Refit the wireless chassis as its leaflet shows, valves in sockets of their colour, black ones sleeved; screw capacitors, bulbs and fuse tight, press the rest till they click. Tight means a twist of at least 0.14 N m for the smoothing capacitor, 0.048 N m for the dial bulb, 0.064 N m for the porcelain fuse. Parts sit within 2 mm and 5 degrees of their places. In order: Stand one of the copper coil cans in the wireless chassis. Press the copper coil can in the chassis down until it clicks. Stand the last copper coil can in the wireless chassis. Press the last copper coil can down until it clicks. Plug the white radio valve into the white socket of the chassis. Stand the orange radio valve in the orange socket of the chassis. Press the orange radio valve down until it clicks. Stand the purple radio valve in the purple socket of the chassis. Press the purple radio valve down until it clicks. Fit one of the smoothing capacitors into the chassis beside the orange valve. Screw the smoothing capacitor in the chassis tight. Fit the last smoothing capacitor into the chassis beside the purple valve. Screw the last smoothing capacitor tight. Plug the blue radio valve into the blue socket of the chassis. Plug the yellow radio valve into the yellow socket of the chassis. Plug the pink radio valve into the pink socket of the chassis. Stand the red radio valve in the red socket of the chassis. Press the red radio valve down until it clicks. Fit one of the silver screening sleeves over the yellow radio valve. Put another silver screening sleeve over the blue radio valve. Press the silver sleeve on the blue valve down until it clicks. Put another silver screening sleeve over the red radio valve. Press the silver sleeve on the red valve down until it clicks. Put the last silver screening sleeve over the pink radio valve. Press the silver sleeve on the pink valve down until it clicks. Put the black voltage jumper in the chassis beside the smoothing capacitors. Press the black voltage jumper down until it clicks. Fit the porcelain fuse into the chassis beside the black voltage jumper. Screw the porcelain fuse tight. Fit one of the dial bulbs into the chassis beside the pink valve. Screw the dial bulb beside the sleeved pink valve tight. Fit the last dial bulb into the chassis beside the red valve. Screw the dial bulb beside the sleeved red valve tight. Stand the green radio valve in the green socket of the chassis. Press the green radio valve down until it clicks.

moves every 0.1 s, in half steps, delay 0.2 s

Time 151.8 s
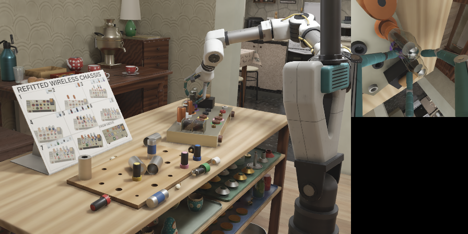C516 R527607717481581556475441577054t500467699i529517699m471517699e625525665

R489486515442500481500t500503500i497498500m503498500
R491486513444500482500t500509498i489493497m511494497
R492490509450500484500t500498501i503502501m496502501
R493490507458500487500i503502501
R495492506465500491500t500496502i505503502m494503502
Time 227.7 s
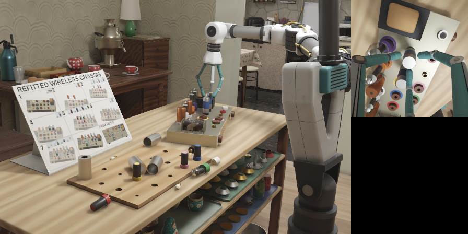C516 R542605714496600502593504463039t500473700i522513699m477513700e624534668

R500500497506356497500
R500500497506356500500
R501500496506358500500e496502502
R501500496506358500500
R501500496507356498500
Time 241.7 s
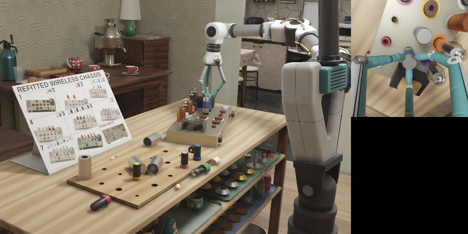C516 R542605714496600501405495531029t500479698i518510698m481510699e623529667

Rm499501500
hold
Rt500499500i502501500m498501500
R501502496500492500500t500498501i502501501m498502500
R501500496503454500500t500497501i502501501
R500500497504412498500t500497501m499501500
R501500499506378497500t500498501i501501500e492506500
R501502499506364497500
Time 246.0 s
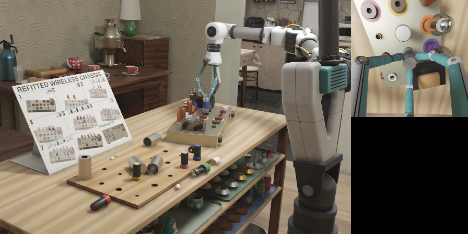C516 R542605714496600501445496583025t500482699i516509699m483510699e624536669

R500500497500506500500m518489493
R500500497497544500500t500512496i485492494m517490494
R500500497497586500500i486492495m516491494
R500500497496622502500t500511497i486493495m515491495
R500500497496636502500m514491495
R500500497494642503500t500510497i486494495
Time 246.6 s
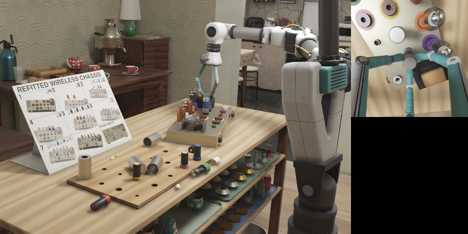C516 R542605714496600501478498598024t500482698i517509698m484510699e623536669

R500500497494644503500m513491495e493492499
R501500496494644503500i486495496
R501500496493644502500
R501500496493644502500
R501500496493644502500
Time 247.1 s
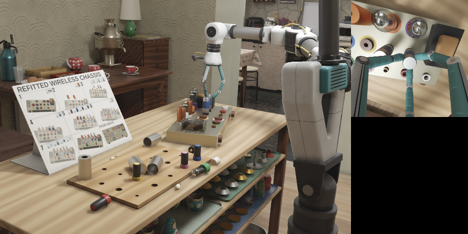C516 R542605714496600502570502572025t500482699i517509699m484510699e624535668

R501500496496644502500
R501500496496644502500e497492497
R501500496494644503500
R501500496494644503500t500512496i483494494m515490494
R501500496494644503500t500514495i481493493m517488493
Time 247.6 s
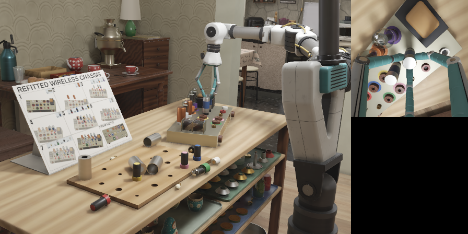C516 R542606714496600502598504480025t500482699i517509699m484510699e623534668

R501500496494644503500t500515495i480492493m518488493
R501500496494644503500t500514496i483494495m516489494e492492500
R501500496494644503500t500512497i486495496m514491495
R500500497493644502500
R500500497493644502500t500511497
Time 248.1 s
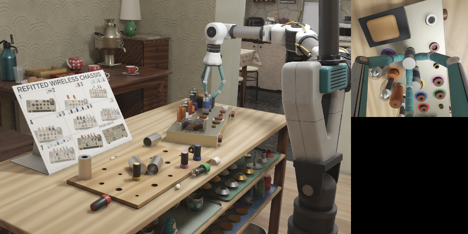C516 R542606714496600502536503407024t500481699i516509698m483509699e624533668

R500500497494644503500i487495496m514492495
R498500496494646503500
R500500497494646503500t500510497i488496497m512492496e494488497
R500500497494644503500t500509497
R500500497494644503500t500510497i487496496m513492495
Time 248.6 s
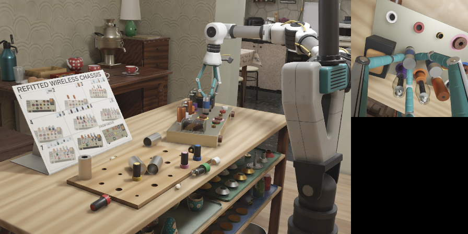C516 R542606714496600501440499420025t500482699i516509698m483510699e623532668

R498500496494644503500t500509497i488496496m512492495
R500500497493644502500
R500500497494636500500i487495496m513491495
R500500497496600502500t500510497
Rt500511497i485494495m515491494
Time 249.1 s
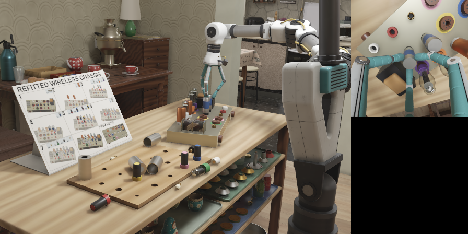C516 R542606714496600501400496507025t500482699i516509698m483509699e623530667

hold
hold
R500500497500502500500
hold
hold
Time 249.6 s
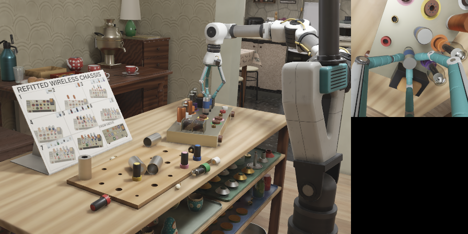C516 R542606714496600501405496531025t500482699i516509698m483510699e623530667

Rt500505499i493497498m507495498
Rt500500501i500500501m500500501
Rt500499500i501501500m499500500
Rt500499500i501501500m499501500
Rt500498499i501501499m498501499
Rt500498500i502501500
R501500496t500497500i503502500m497502500
Rt500497500
Rt500497500i502502500
Rm499501500
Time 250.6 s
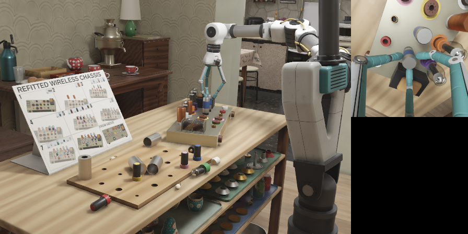C516 R542606714496600501405496531035t500476699i521512699m479512699e623530667

R500500497501478499500i501501500m499501500
R500500497503438500500i501500501
R500500497504400498500t500499501i501500501
R500500497506378500500
R501500499507370498500e493504502
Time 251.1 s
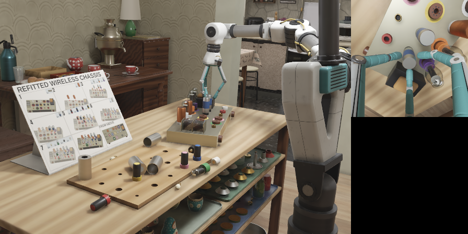C516 R542606714496600501400496505039t500474699i522513700m478513699e623530667

R501500496507368498500
R501500496507368498500
R501500496507368498500
R501500499506368497500
R500500497506366497500
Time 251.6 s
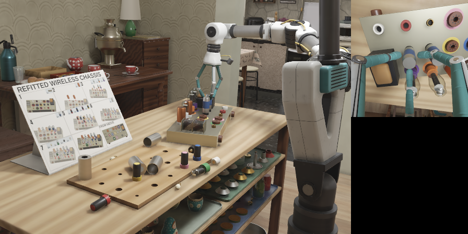C516 R542606714495600501435498424039t500474700i523513700m478512699e623531668

R498500496506366497500
R500500497507366498500
R501500496506388500500e496500502
R501500496503428500500
hold
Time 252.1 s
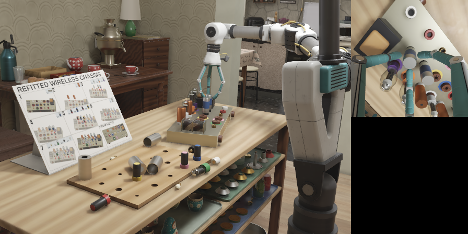C516 R542606714496600501520502402039t500474700i523513700m478513699e623533668

hold
Rt500506500i495497500m503498501
hold
Rt500506500i495497500m504498500
Rt500504499i496498499m504497499
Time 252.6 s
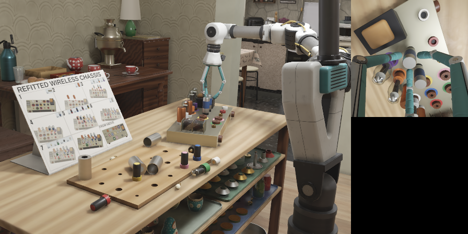C516 R542606714496600501534503406032t500479700i519511700m480512700e623533668

R500500497500522500500t500509497i489494496m511494496
R500500497497558500500t500507498i491495497m508495498
R501500496497592500500t500505499i494496498m504497499
R501500496496614502500i493496498
R501500496496622502500t500505498m504496498
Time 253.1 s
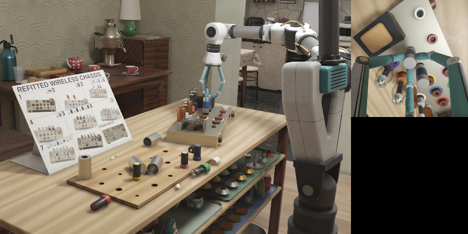C516 R542606714496600501510502401026t500481699i517510699m484510699e623532668

R501500496496624502500t500504498i494498498m503497498
R501500496496624502500t500504499i495498499m502498499
R501500496496626502500t500505499i493496498m505497499
R500500497496604502500t500509498i488493496m510494497e491494498
R500500497496568502500t500510497i487495496m510492496
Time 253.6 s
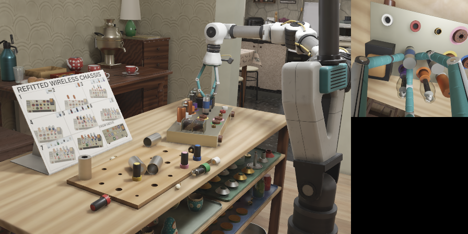C516 R542606714496600502432499427026t500481699i518509699m483511699e623532668

Rt500508498i488498497m507490497
Ri488500497m505490497
Rt500507498m504489497
Ri487501497
R500500497500506500500t500506498i488502497m503489497
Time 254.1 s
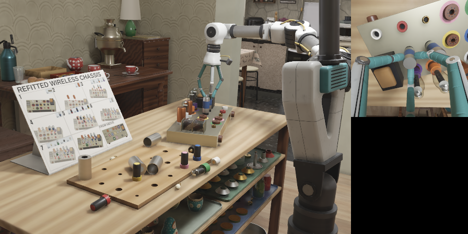C516 R542606714496600501414497450025t500481699i518507699m485512699e623531667

R500500497500536500500
R500500497499564501500t500507498m505491497
R498500496499562501500t500509498i484498496m511493497
Rt500511497i481496495m513492496
Ri482493494m513492495
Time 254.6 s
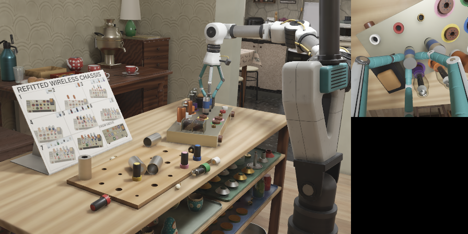C516 R542606714496600502404496472025t500482699i517510699m483508698e623531667

R500500494t500510497i484495495m511493496
Rt500509498i486496496m510494497
Rt500508498i487497496m509495497
R500500494500518500500t500507498i488497496m508495497
R498500496497552500500m507496497
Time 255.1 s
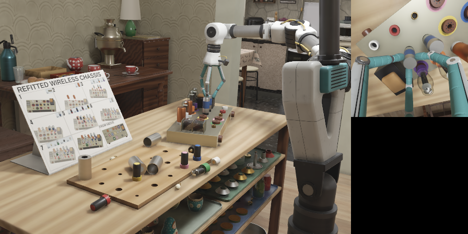C516 R542606714496600502402496479025t500482699i517510699m483508699e623531667

R498500496497566500500t500506498i490498497m507496498
R500500497499552501500i488499497m508494497
R500500497499526501500t500509497i485499496m510491496
Rt500511497i483499495m511489496
Rt500512497i481498495m512487495
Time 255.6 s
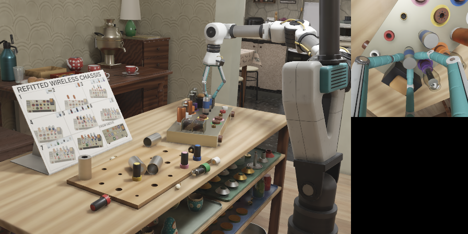C516 R542606714496600502401496510025t500481699i517508699m484511699e623530667

Ri481498494
R500500497500504500500m512487495
R500500497500526500500t500511497i482499495m511487495
R500500497500546500500t500510497i483500496m509487496
R500500497500544500500i485499496m508487496e494492497
R500500497500528500500t500509497i487498496m507487496
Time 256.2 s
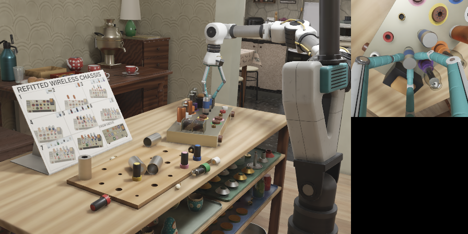C516 R542606714496600501401496517025t500481699i516510699m485511699e623530667

Ri487499496
Rt500509498m506487497
Rt500511497i485498496m508485496
R501500499500502500500t500512497i484497495m510484495
Rm509485495
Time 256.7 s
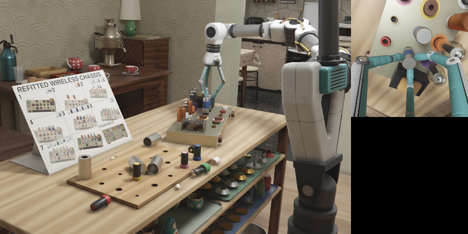C516 R542606714496600501405496532025t500481699i516509699m484511699e622529667

Rt500511497i486498496m508485496
Rt500505499i493499498m504492498
Rt500499500i499500500m500500501
Ri501501500m499500500
Rt500498500i501501500m498501500
Rt500498500i501501500
R501500496t500497500i501501500m497501500
Rt500498500i501502500m498501500
Ri501501500
R501500496500478500500i502501500m499500500
R500500497503438500500m499500500
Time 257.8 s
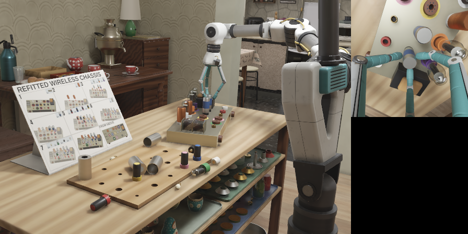C516 R542606714496600501406496533033t500476699i519512699m481513699e623529667

R500500497504400498500t500499500m498500500
R500500497506376500500
R501500496506368500500
R501500496507366498500
R501500496506388497500
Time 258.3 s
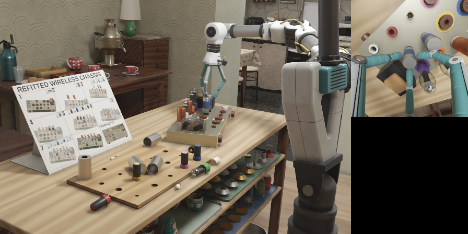C516 R542606714496600501402496480036t500475699i521512699m479513699e623530667

R498500496504426498500
hold
R500500497
Rt500505500i496498500m503498500
hold
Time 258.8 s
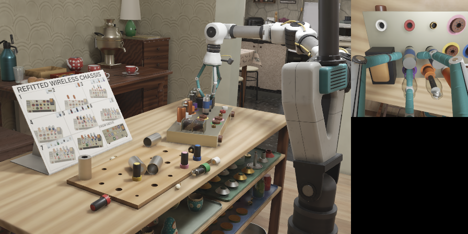C516 R542606714496600502430498428036t500475699i521512699m479512699e623532668

Rt500505500i496498500m503498500
Rt500503499i496498499m503498499
Rt500511496i485491494m513492495
Rt500512496i484490494m515492495
R500500497500522500500t500513495i482489493m516491494e490494499
R501500496497558500500t500516495i478487492m520489493
R501500496497572500500t500517495i477487491m521488492
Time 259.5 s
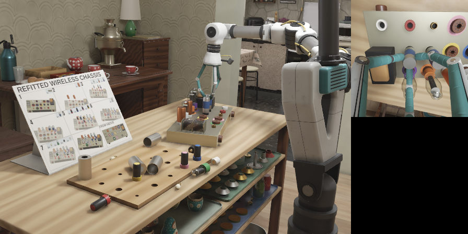C516 R542606714496600501430498428025t500482699i517510699m484509698e623532668

R501500496497556500500t500519494i473487489m522485491
Rt500522492i468487486m522481489
Rt500524491i465488485m522478488
Rm523477487
Rt500523492i465490486m522476488
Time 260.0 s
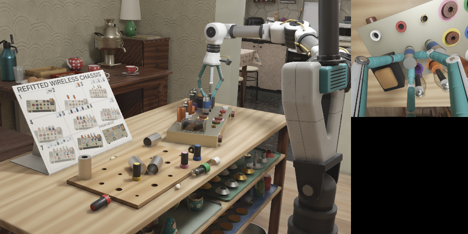C516 R542606714496600501411497455024t500482698i518506698m487512698e623531667

R501498496500506500500
R501498496499528501500i465491486m522475488
R501498496499550501500m521474488
R501498496499548501500i464492486m520474488
R501498496500532500500
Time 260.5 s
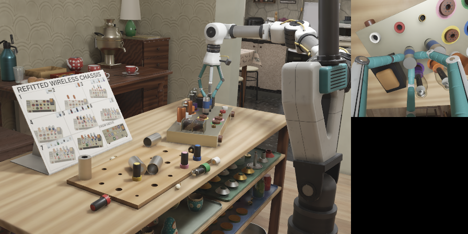C516 R542606714496600501406496466023t500482698i518506698m487512698e623531667

Rt501522492i465494486m519472487
hold
Ri465496487m518471488
Rt501522492i464496486m518470487
hold
R500498497500498500500t501522492i463497486m518469487
R500498497500482500500
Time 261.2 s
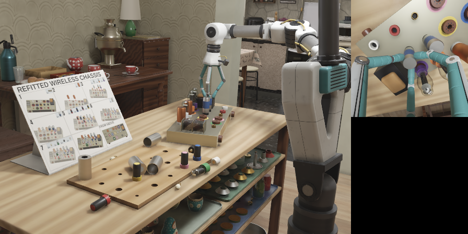C516 R542606714496600502402496478023t500482698i517506698m487512698e623531667

R500498497500466500500t501517494i474492490m518480490
R500498497501468501500t500506499i490499498m505492498
Rt500499500i501499500m501501500
Rt500499500i502500500m500502500
R500500497501498499500t500499499i502500499
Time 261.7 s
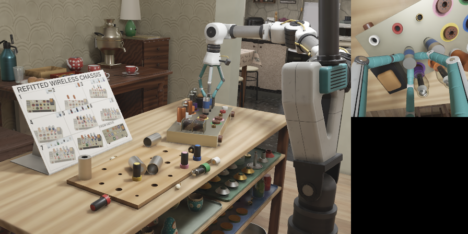C516 R542606714496600501407496463026t500481699i517508699m485512699e623531668

Rt500499499i502500499m499502499
Rt500497500i503501500m497502500
R501500496500500500500t500497500
R501498496i502502500m497501500
R501484496t500498501i501503501m497499501
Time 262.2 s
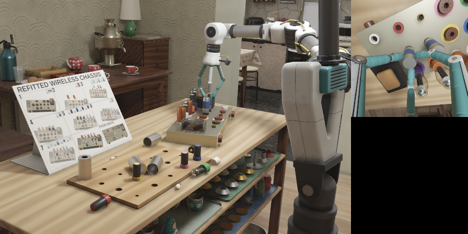C516 R542606714496600501408497462034t500477698i522509699m482515698e623531668

R500470492i501503501m496499501
R497464476t500498501i501503501m497499501
R495468452500498500500i500502500m498499500
R490478416500494500500e521476495
R484486383501488499500e524474495
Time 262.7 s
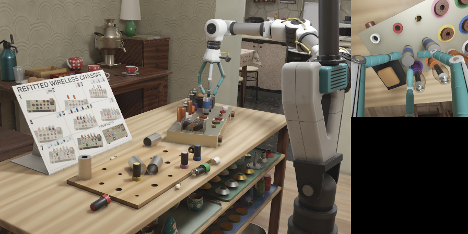C516 R542601711496600501408497462039t500474699i523513700m478514699e624529667

R481494354501480499500e521476495
R477502337500470497500i499499500e512482495
R477508328500462497500i499500500e504486496
R477508326500456497500e494484495
R477506323500454497500e484482494
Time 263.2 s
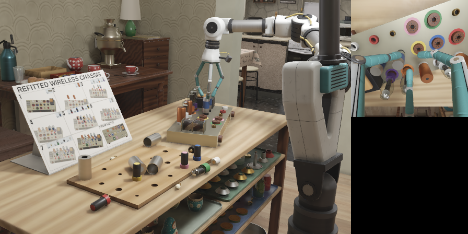C516 R538600684497600502414498449039t500474699i522513700m477513699e628524666

R477508323499452499500e467482492
R475510324497452497500t500504499i494496498m505497499
R477514326497452497500t500501500i500499500m501500500
R475514324498454496500t500504500i494497499m505497499
R477516326500454497500t500498501i502501501m499500501
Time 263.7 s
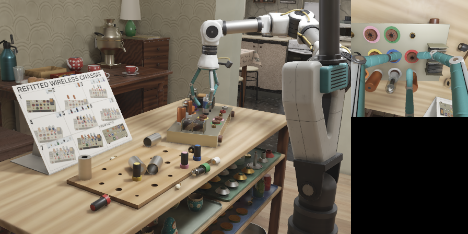C516 R533601652498600502433499426034t500476699i519511699m480512699e624521665

R475518324500454497500t500499501i502501501m499501501e415480475
R477522326499452499500
R477526326497454497500
R477528331497460497500m499500500
R479530344499468499500
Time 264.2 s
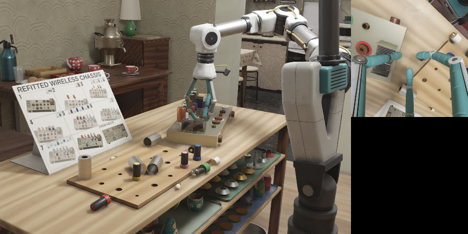C516 R528605614499600501464501407036t500475700i521512700m479513700e602517659

R483530364499478499500
R489530393
R492530423497494500500
R496522453
R497512476499498501500
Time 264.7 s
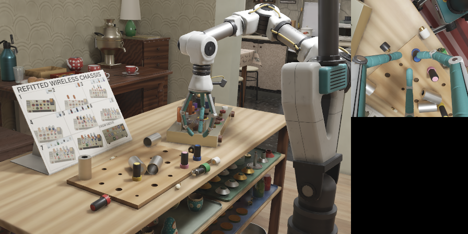C516 R524611588501600501478501402036t500475700i521512700m479512700e583517650

R500504492
hold
hold
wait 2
R501504499
hold
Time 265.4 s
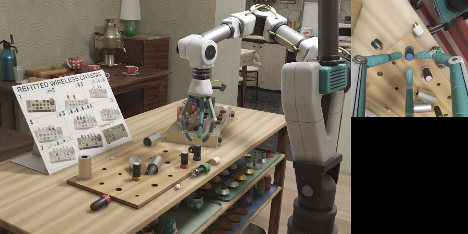C516 R524612585500600500479500402036t500475700i521512700m479512700e582517649

hold
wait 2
R498516496
R498530496
R498542496
R498544496e492514500
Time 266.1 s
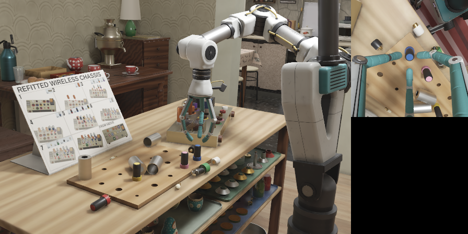C516 R524613586500600500479500402036t500475700i521512700m479512700e581518649

R500540497
R500532497t500504500i497498500m503498500
R500522497t500506500i495497500m505497500
R500512497t500506500i495497500
Rt500506500i495498500m505497500
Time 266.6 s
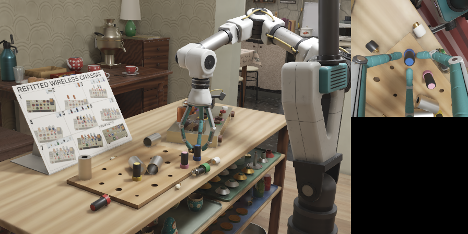C516 R524621585500600500479500402033t500477700i520511700m480511700e579521649

Rt500506498i493497498m506496498
Rt500514495i483490494m517490494
R500500497t500509497i489493496m511494496
R500490497t500509497i488492495m512493495
R500478497t500510497i487491495m513492495
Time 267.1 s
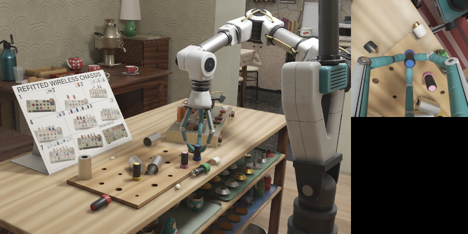C516 R524622585500600500479500402019t500485699i514509699m486508699e579522649

R500472497
R500472497t500511496i485491494m514492494
R500472497
R501464499m515491495
R500436503t500513496i482489492m517490493
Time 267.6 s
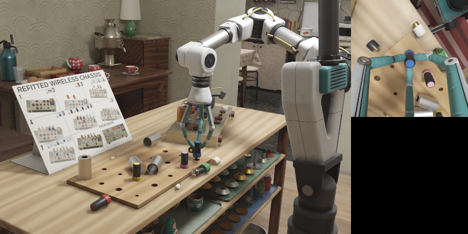C516 R524617585500600500479500402019t500485699i514508699m486508699e580519649

R500410508t500515495i479487491m520488492
R501404523t500516495
R505416542
R508440577t500515495i480487491
R510458611
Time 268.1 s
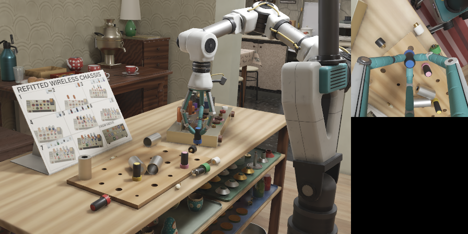C516 R524603588500600500479500402018t500485698i513508699m486508699e587513650

R511474640t500514496i481488492m519488492e590512546
R514484655e596516546
R514490664
R514492666
R514494669t500513496i483489493m518490493
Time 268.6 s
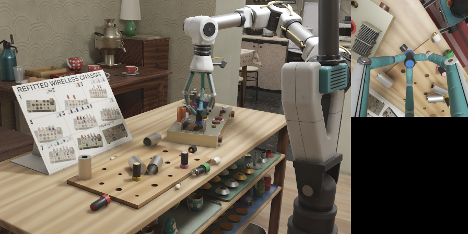C516 R526595612500600499479499402018t500485699i513508699m486508699e604515659

R514494669m517490493
R514494666t500512496i484490493m516490493
R515496662i484490494m516490494
R513500644e532514510
R512508624
